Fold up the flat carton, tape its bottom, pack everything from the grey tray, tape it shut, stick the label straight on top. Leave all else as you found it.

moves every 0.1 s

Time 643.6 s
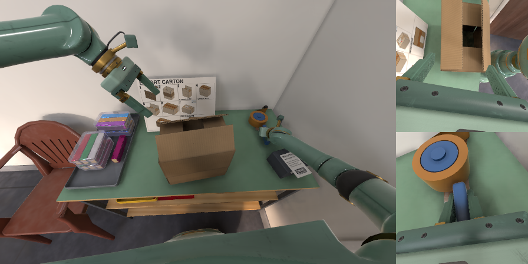C550 R596654383512564576599500485022e604588276 L464566333558582499499500400100e386520279 E493550

hold
R500497499
R500482499
R500463500
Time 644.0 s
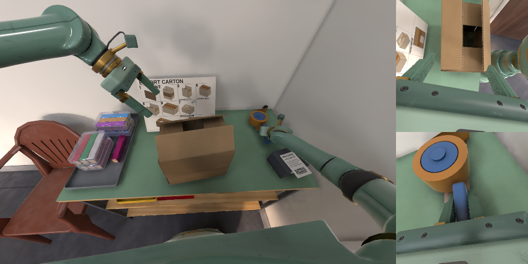C550 R596650382512565575599499485022e605588275 L464566333558582499499499400100e385520278 E493550

R500446503
R499439503
R500431504
R500428504
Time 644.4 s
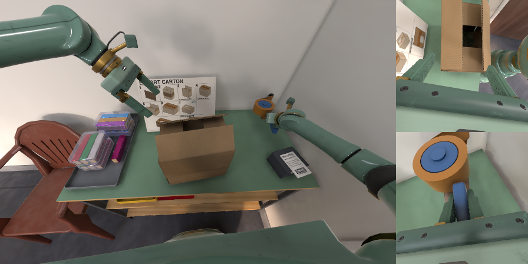C550 R597626383512566575599499485022e614579274 L464566333558582499499500400100e386520279 E493550

R500426505e516471504
R500427505e512472506
R501426505e509474507
R500428504e506477508
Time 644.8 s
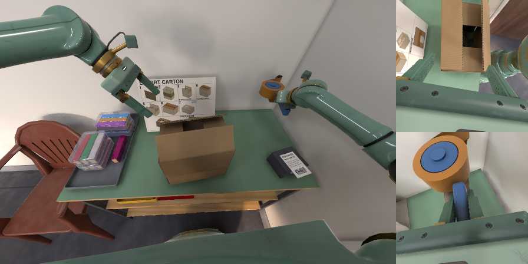C550 R597597385512566574599499485022e619568276 L464566333558582499499500400100e386520279 E493550

R500434503e503480509
R500444503502501501500e501484508
R500464502
hold
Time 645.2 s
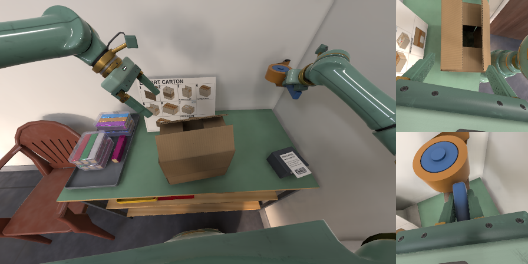C550 R597579386512566575599499485022e619561280 L464566333558582499499500400100e386520279 E493550

hold
R500497500502500500500
R500497499
B499504499
B497510497
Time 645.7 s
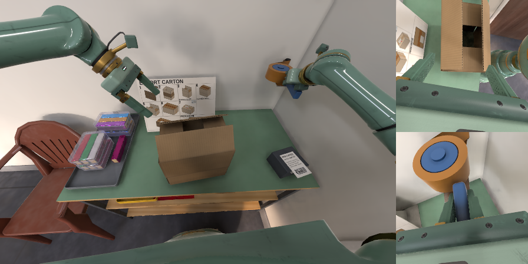C550 R597579386512565575599500485022e619561280 L464566333558582499499500400100e385520278 E493550

B494518495
B491525494
B489532492
B487538491
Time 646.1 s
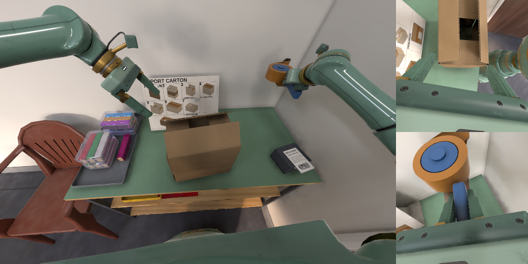C550 R597579386512565575599500485022e619561280 L464566333558582499499500400100e385520279 E493550

R499498499 B485544489
R498497499502500500500 B484548488
B483552487
B483552487
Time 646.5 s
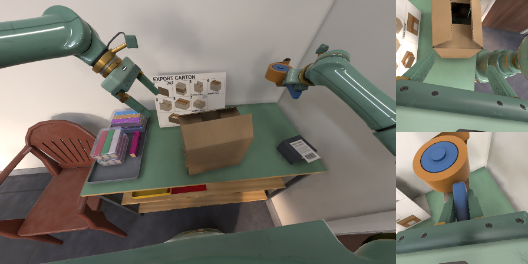C550 R597579386512565575599500485022e619561280 L464566333558582499499500400100e386520279 E493550

B482554486
B482554486
R499498499502500500500 B483552487
B484550488
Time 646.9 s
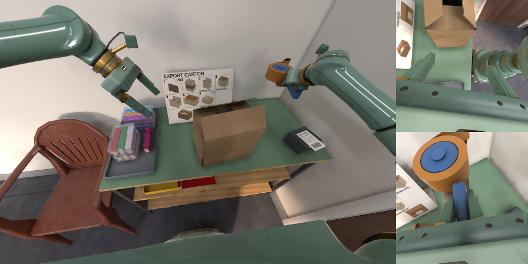C550 R597579386512564576599500485022e620561280 L464566334558582499499500400100e386520279 E493550

R501499500 B484547488
B486542489
B488535491
B490529493
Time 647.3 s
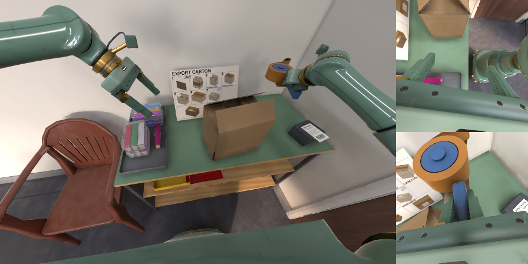C550 R597579386512564576599500485022e620561280 L464566334558582499499500400100e386520279 E493550

B492523494
B495515496
B498507498
hold
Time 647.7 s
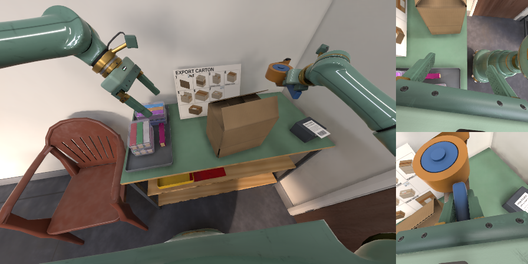C550 R597579386512564576599500485022e620561280 L464566334558582499499500400100e386520279 E493550

hold
hold
hold
hold
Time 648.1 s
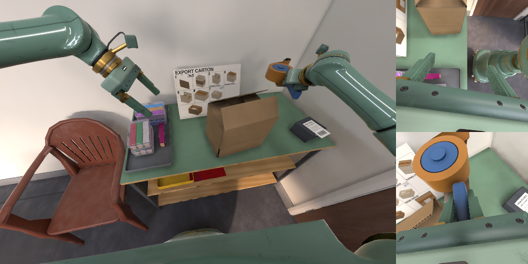C550 R597579386512564576599500485022e619561280 L464566333558582499499500400100e386520279 E493550

R500498499
hold
hold
hold
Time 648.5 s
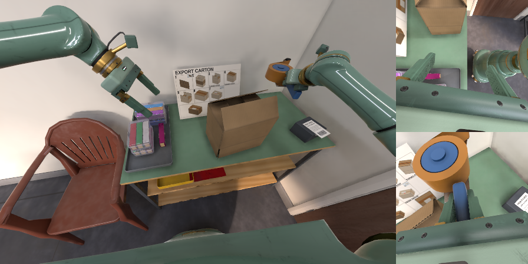C550 R597579386512564576599500485022e619561280 L464566333558582499499500400100e386520279 E493550

R501493499499492491500 L509500503500499500500
R502488500496483482500 L519501507500497500500
R504485501495478477500 L527502511500496500500
R504484501495476475500 L532502513500495500500
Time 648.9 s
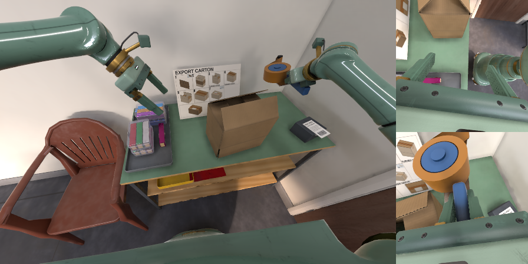C550 R598576387509567574596474511022e620558281 L472567337558582501503499400100e390519283 E493550

R503483500496476475500 L534502514500495500500
R503482500497476475500 L535502514501494500500e527494516
R503482501497476476500 L535502514501494500500e527494514
R504483501496476476500 L535501514501494500500e530496515
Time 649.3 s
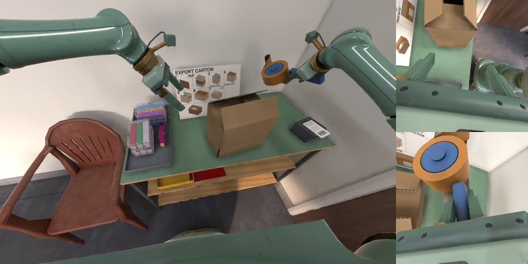C550 R599569387507570572571446545022e620554282 L487568343557582506511499401100e401518290 E493550

R503483501496475476500 L536502514500494499500e532498515
R503484501497474476500 L535502515501494499500
R503483501497474477500 L534502514501495500500
R503483500497474477500 L534502514501495500500
